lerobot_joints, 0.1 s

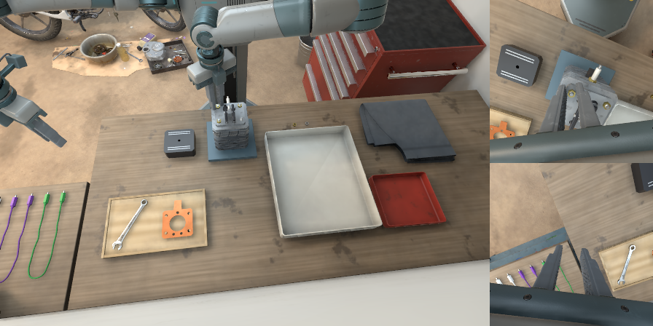R joints 124 67 -113 94 -77 98 -123, 558 -511 227, 0 0 -100, 52 85 0, 33. L joints 113 9 -97 112 -70 79 -51, 445 -59 185, 0 0 -100, -48 88 0, 18. Torso joints 671. Base. Camera 973 -44 813, -43 7 -90, 12 99 2
{"right_j1.pos": 124.3, "right_j2.pos": 66.8, "right_j3.pos": -113.3, "right_j4.pos": 93.9, "right_j5.pos": -76.7, "right_j6.pos": 97.6, "right_j7.pos": -123.4, "right_grip.pos": 26, "left_j1.pos": 113.0, "left_j2.pos": 9.3, "left_j3.pos": -97.1, "left_j4.pos": 112.5, "left_j5.pos": -70.4, "left_j6.pos": 78.7, "left_j7.pos": -51.3, "left_grip.pos": 14, "t1.pos": 671.4, "forward.pos": 0.0, "left.pos": 0.0, "turn_left.pos": 0.0}

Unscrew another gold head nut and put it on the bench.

{"right_j1.pos": 124.3, "right_j2.pos": 66.8, "right_j3.pos": -113.2, "right_j4.pos": 93.8, "right_j5.pos": -76.7, "right_j6.pos": 97.7, "right_j7.pos": -123.5, "right_grip.pos": 26, "left_j1.pos": 111.1, "left_j2.pos": 9.8, "left_j3.pos": -95.0, "left_j4.pos": 112.7, "left_j5.pos": -71.4, "left_j6.pos": 80.9, "left_j7.pos": -69.4, "left_grip.pos": 14, "t1.pos": 670.1, "forward.pos": 0.0, "left.pos": -0.2, "turn_left.pos": 0.0}
